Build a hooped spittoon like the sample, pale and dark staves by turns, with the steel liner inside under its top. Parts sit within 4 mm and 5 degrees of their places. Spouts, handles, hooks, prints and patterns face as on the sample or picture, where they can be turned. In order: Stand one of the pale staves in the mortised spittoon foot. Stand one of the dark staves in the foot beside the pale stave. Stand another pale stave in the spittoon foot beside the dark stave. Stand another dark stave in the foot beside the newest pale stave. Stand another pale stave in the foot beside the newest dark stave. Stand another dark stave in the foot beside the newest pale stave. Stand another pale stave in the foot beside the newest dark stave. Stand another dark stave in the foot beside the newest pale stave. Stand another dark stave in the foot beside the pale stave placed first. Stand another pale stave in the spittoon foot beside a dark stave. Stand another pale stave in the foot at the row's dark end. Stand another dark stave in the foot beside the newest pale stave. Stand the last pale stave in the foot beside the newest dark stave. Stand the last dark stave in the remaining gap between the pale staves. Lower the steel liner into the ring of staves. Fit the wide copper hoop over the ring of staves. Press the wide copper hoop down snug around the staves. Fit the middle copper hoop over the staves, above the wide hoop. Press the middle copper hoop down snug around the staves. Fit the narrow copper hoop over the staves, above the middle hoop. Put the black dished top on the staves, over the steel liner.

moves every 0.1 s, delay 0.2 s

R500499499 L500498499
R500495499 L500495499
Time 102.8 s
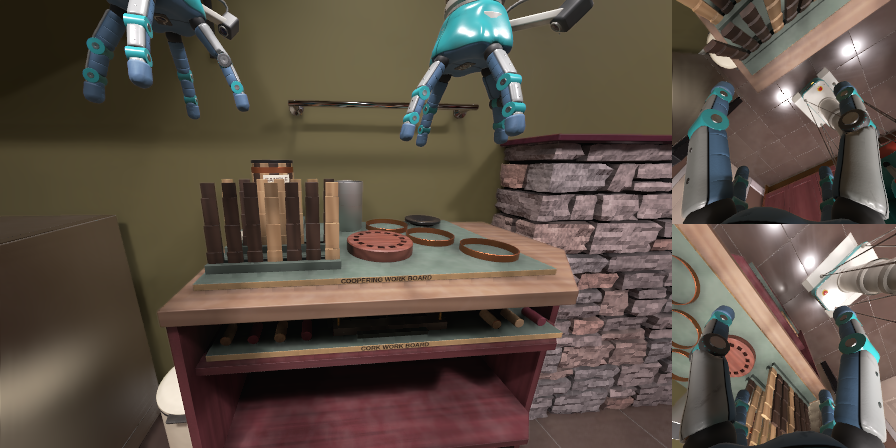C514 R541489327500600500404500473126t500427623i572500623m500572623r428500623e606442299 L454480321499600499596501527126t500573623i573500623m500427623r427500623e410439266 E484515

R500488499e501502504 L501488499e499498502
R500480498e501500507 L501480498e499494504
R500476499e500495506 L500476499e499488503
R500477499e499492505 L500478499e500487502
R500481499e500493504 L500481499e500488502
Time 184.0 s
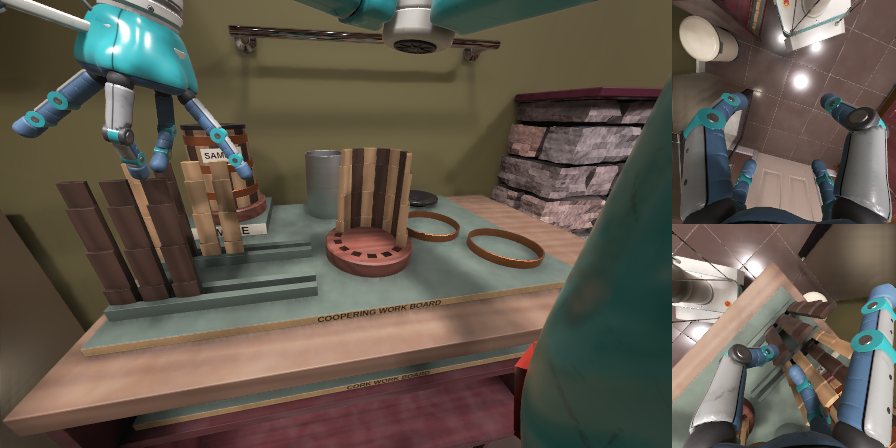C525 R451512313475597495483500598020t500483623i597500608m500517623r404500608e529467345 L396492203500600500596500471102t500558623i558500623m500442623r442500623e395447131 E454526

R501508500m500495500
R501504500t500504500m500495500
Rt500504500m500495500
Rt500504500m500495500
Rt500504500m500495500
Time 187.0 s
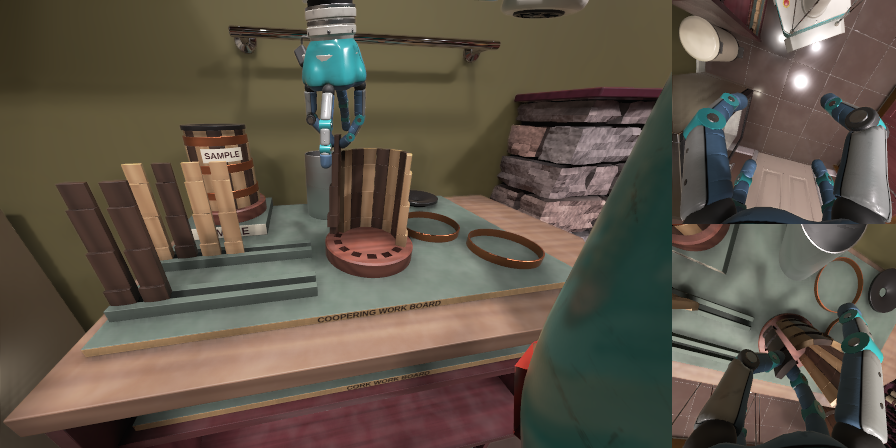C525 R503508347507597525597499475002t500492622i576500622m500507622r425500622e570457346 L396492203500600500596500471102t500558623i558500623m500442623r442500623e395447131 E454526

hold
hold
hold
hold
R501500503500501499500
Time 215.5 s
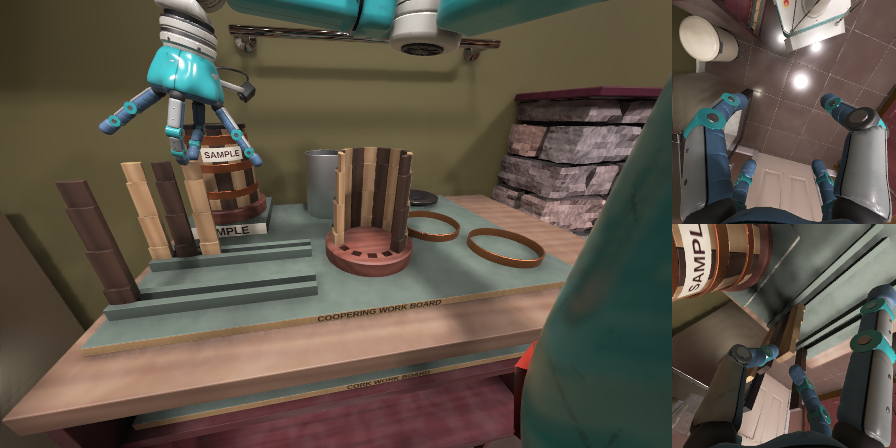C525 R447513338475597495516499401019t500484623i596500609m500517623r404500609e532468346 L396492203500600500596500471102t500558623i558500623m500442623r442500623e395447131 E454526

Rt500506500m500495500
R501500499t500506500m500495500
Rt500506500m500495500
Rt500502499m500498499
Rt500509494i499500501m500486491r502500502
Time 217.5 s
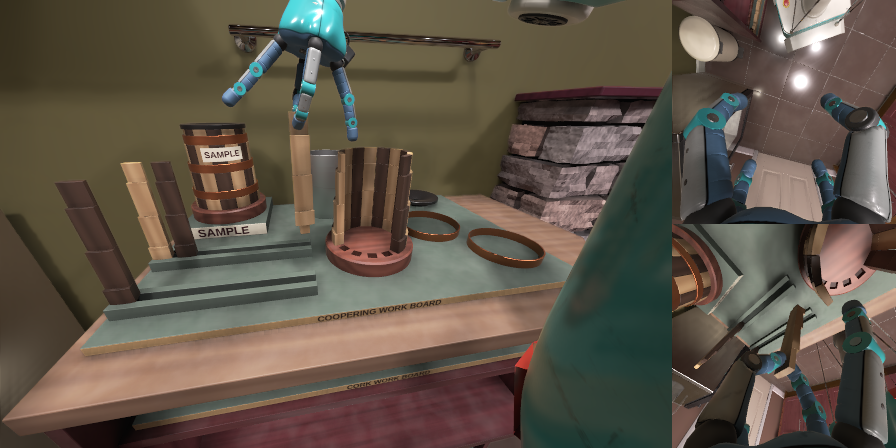C525 R496499333476597490529497404001t500494622i579500620m500509622r417500619e579457344 L396492203500600500596500471102t500558623i558500623m500442623r442500623e395447131 E454526

R548504498499496500500
R538508498500497500500
R526512499500497499500
R517513499500497499500
R510511500500497500500
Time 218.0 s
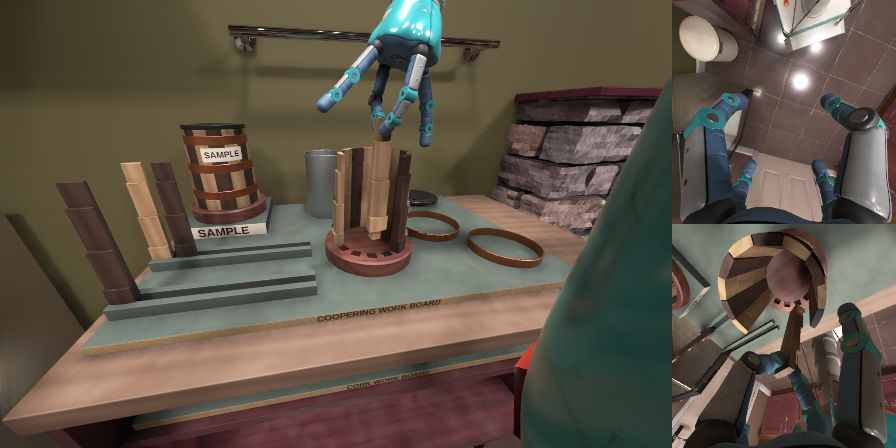C525 R519503331477597488536497407001t500494622i576500622m500509622r417500619e602447328 L396492203500600500596500471102t500558623i558500623m500442623r442500623e395447131 E454526

R507508500500498500500
R504503500
hold
hold
hold
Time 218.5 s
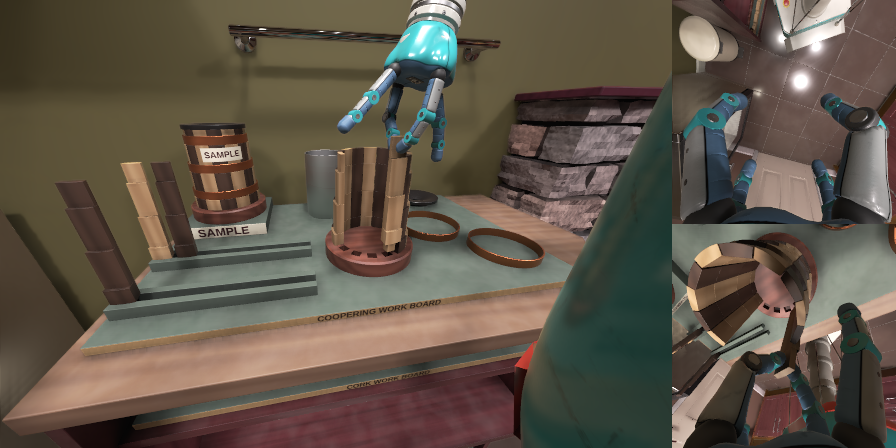C525 R523507331478597487539497408001t500494622i576500622m500509622r417500619e605446326 L396492203500600500596500471102t500558623i558500623m500442623r442500623e395447131 E454526

hold
hold
hold
R500502502
R501505504
R501505503
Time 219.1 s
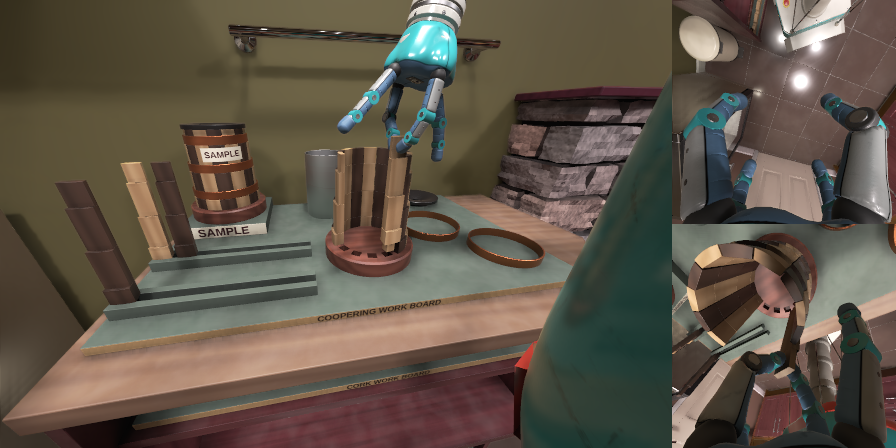C525 R523507331478597487539497408001t500494622i576500622m500509622r417500619e604446326 L396492203500600500596500471102t500558623i558500623m500442623r442500623e395447131 E454526

R500504501
R500503499
R500504499
R501506500
R501507500
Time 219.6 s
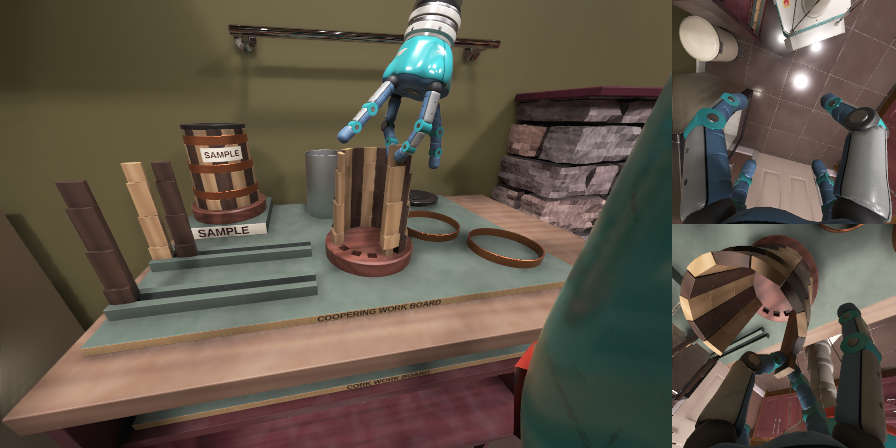C525 R523510332478597487539497408001t500494622i576500622m500509622r417500619e604447326 L396492203500600500596500471102t500558623i558500623m500442623r442500623e395447131 E454526

hold
R501504499
R501503499
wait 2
R501506500
R501510499
R501513499
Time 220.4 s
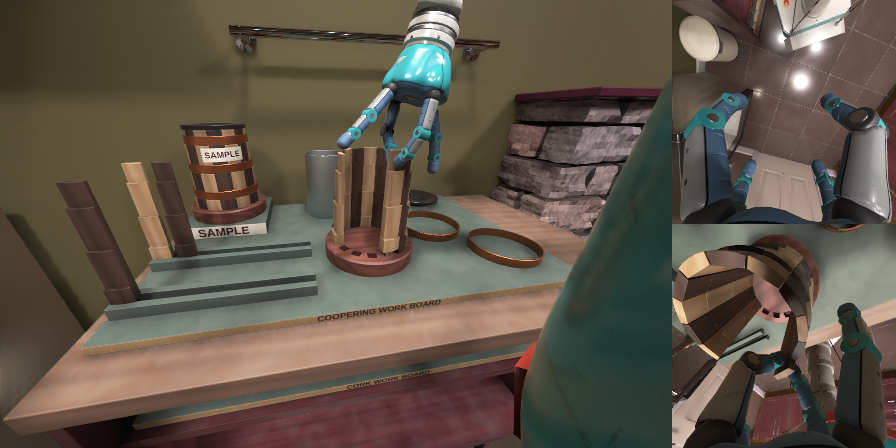C525 R522512332478597488539497408001t500494622i576500622m500509622r417500619e604447327 L396492203500600500596500471102t500558623i558500623m500442623r442500623e395447131 E454526

R501515499
R501515499
R501514499
hold
hold
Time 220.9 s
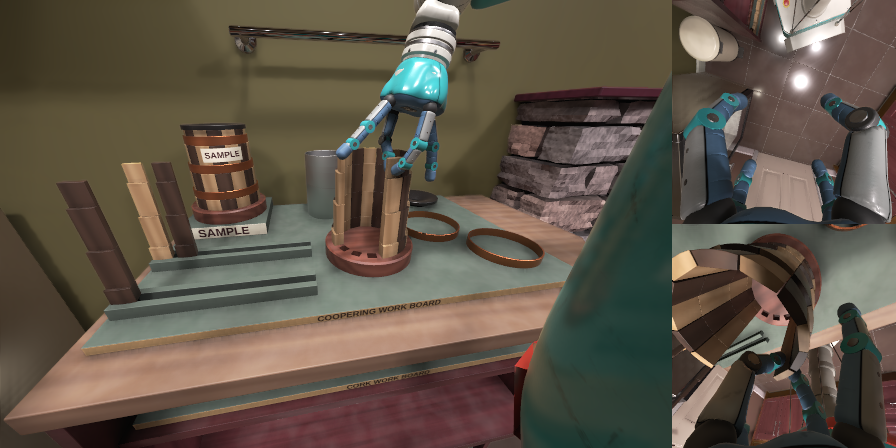C525 R522515333477597488539498408001t500494621i576500622m500509621r417500619e603448328 L396492203500600500596500471102t500558623i558500623m500442623r442500623e395447132 E454526

hold
R502505499t500511494m500484491r499500499
R503499499t500499500m500499500r499500500
R502499500t500499500m500501500
R501498499t500498499m500502499r499500499
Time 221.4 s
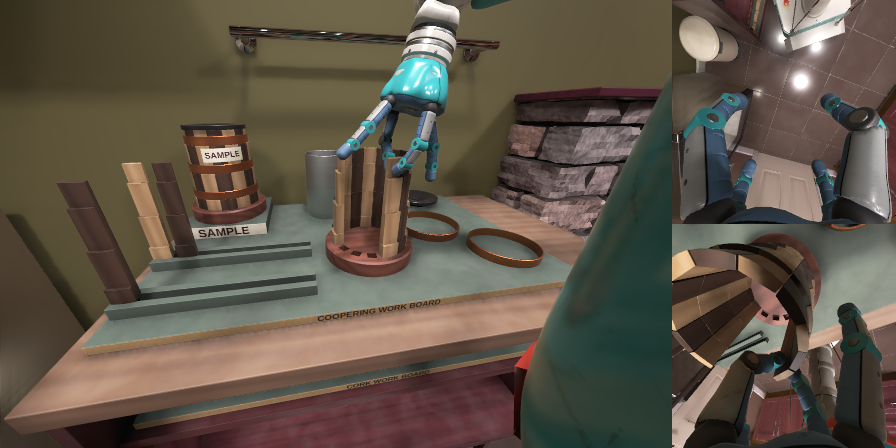C525 R523514332478597488539497408003t500493622i576500622m500510622r418500620e604448327 L396492203500600500596500471102t500558623i558500623m500442623r442500623e395447131 E454526

R501492499t500497499m500503499
R500484500t500494500i506500497m500505500r496500497
R496475500t500493501i512500493m500505501r491500494
R490469500500501500500i515500490m500504502r489500492
R479472501500502500500t500497501r491500493
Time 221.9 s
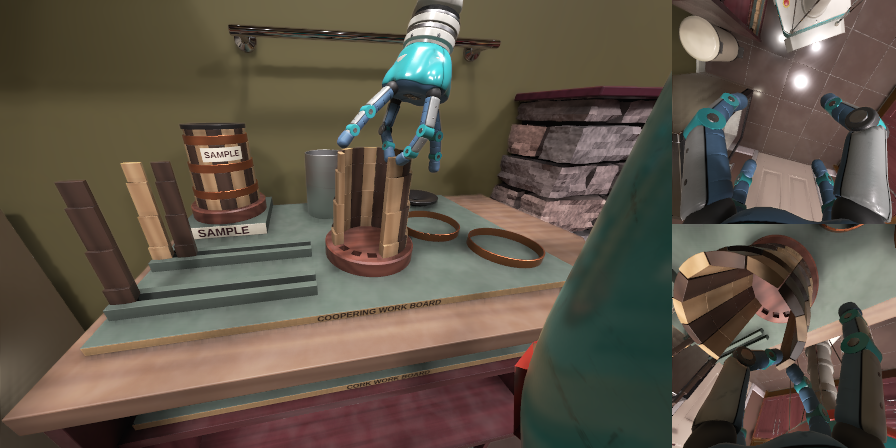C525 R522508332478597487539497408015t500486622i581500619m500515622r414500617e604447327 L396491203500600500596500471102t500558623i558500623m500442623r442500623e395447131 E454526

R467478501500503500500i509500493e472513527
R452488502500504500500e456517535
R440495502501504500500r497500497e440522538
R434501502501504500500i502500498
R432503502501505501500i502500499
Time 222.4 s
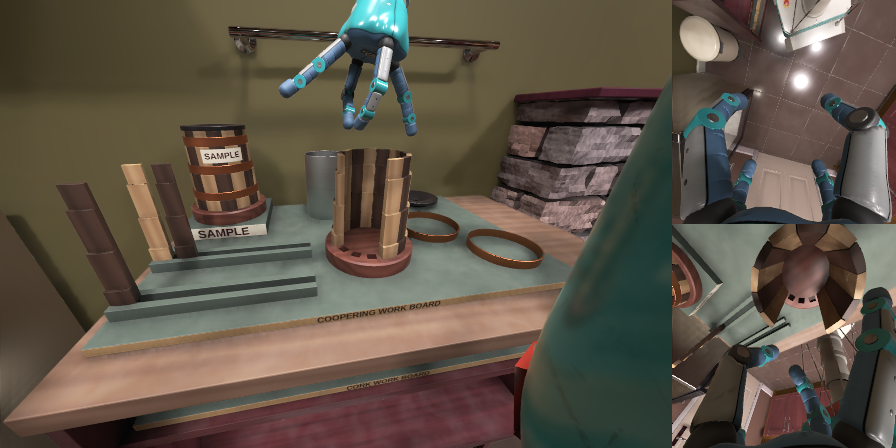C525 R501500334477597489533497406020t500483623i594500610m500517623r408500612e585455341 L396492203500600500596500471102t500558623i558500623m500442623r442500623e395447131 E454526

R432507501501505501500
R433509501501505501500
R433511501501505501500
R436511501501505501500
R444509501502505501500
